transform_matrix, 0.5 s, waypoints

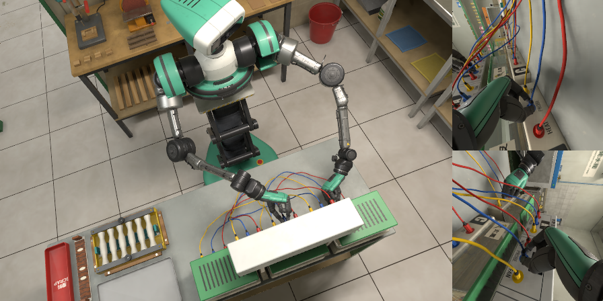R 682 15 244, 81 0 -58, 0 100 0, 0, tips 16 36 124, 16 57 126, 7 45 63, -10 43 56, -22 42 51. L 659 263 53, 83 -3 -56, 3 100 -1, 0, tips 15 -37 124, 16 -57 126, 6 -45 63, -10 -43 56, -22 -41 51. Base. Camera 927 -148 1370, -46 4 -88, 33 94 -12
right matrix: -0.585 -0.003 0.811 0.682 0.001 1.000 0.005 0.015 -0.811 0.003 -0.585 0.244; gripper: 0.000; thumb: 0.016 0.036 0.124; index: 0.016 0.057 0.126; middle: 0.007 0.045 0.063; ring: -0.010 0.043 0.056; little: -0.022 0.042 0.051
left matrix: -0.557 0.035 0.830 0.659 0.012 0.999 -0.034 0.263 -0.830 -0.009 -0.557 0.053; gripper: 0.000; thumb: 0.015 -0.037 0.124; index: 0.016 -0.057 0.126; middle: 0.006 -0.045 0.063; ring: -0.010 -0.043 0.056; little: -0.022 -0.041 0.051
base: 0.000 0.000 0.000

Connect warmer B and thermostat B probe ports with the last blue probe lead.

right matrix: -0.460 0.000 0.888 0.668 -0.044 0.999 -0.023 0.015 -0.887 -0.050 -0.460 0.239; gripper: 0.006; thumb: 0.016 0.031 0.124; index: 0.015 0.062 0.125; middle: 0.007 0.044 0.065; ring: -0.010 0.042 0.057
left matrix: -0.451 0.005 0.893 0.647 0.033 0.999 0.012 0.262 -0.892 0.035 -0.451 0.050; gripper: 0.006; thumb: 0.016 -0.031 0.124; index: 0.015 -0.063 0.126; middle: 0.006 -0.044 0.065; ring: -0.010 -0.042 0.058; little: -0.022 -0.041 0.052
